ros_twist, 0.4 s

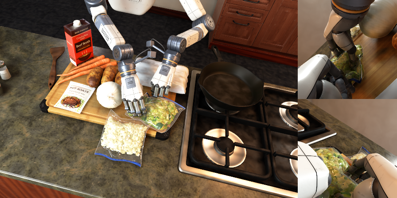R 580 198 36, 3 32 -95, 94 31 14, 33, tips 21 25 123, 21 75 126, 4 72 126, -12 73 122, -27 67 109. L 504 232 37, 16 -3 -99, -97 20 -17, 0, tips 21 -44 81, 19 -43 123, 6 -44 74, -10 -40 66, -22 -39 59. Camera 1151 276 741, -66 -7 -75, -21 97 10

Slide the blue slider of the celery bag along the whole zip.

right_twist: {linear: {x: 0.000, y: 0.000, z: 0.000}, angular: {x: 0.00, y: 0.00, z: 0.00}}
right_gripper: {position: 0.031}
right_thumb: {thumb_x: 0.000, thumb_y: 0.000, thumb_z: 0.000}
right_index: {index_x: 0.000, index_y: 0.000, index_z: 0.000}
right_middle: {middle_x: 0.000, middle_y: 0.000, middle_z: 0.000}
right_ring: {ring_x: 0.000, ring_y: 0.000, ring_z: 0.000}
right_little: {little_x: 0.000, little_y: 0.000, little_z: 0.000}
left_twist: {linear: {x: 0.000, y: 0.000, z: 0.000}, angular: {x: 0.00, y: 0.00, z: 0.00}}
left_gripper: {position: 0.000}
left_thumb: {thumb_x: 0.000, thumb_y: 0.000, thumb_z: 0.000}
left_index: {index_x: 0.000, index_y: -0.003, index_z: 0.000}
left_middle: {middle_x: 0.000, middle_y: 0.000, middle_z: 0.000}
left_ring: {ring_x: 0.000, ring_y: 0.000, ring_z: 0.000}
left_little: {little_x: 0.000, little_y: 0.000, little_z: 0.000}
